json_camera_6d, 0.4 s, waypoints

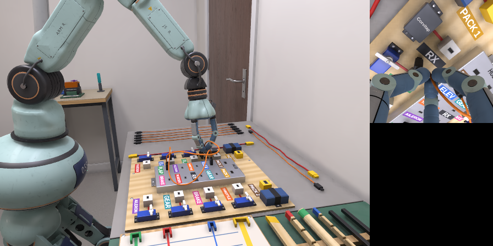R 60 74 767, 13 98 14, 45 6 -89, 3, tips 0 -11 146, 8 5 147, -8 4 147. Base. Camera 367, -4 -95 -31
{"arm": {"position": [0.060, 0.074, 0.767], "rotation": [0.885, -0.180, 0.430, 0.446, 0.064, -0.893], "gripper": 0.003, "thumb": [0.000, -0.011, 0.146], "index": [0.008, 0.005, 0.147], "middle": [-0.008, 0.004, 0.147]}, "base": [0.000, 0.000, 0.000]}

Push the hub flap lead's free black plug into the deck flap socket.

{"arm": {"position": [0.060, 0.080, 0.771], "rotation": [0.885, -0.180, 0.430, 0.446, 0.063, -0.893], "gripper": 0.004, "thumb": [0.000, -0.013, 0.147], "index": [0.007, 0.004, 0.146], "middle": [-0.007, 0.004, 0.146]}, "base": [0.000, 0.000, 0.000]}
